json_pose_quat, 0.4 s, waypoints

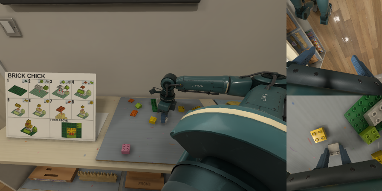R 290 -465 31, 0 0 -100, 24 -97 -1, 31. L 282 306 276, 0 0 -100, 0 100 0, 110. Base. Head -49 32. Camera 88 -67 444, 56 -64 -53, -75 -66 0
{"right": {"position": [0.290, -0.465, 0.031], "rotation": [0.002, -0.993, -0.119, 0.002], "gripper": 0.031}, "left": {"position": [0.282, 0.306, 0.276], "rotation": [0.000, 0.000, 1.000, 0.000], "gripper": 0.110}, "base": [0.000, 0.000, 0.000], "head": [-0.851, 0.562]}

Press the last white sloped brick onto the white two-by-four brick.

{"right": {"position": [0.295, -0.471, 0.054], "rotation": [0.002, -0.986, -0.166, 0.002], "gripper": 0.000}, "left": {"position": [0.282, 0.306, 0.277]}}
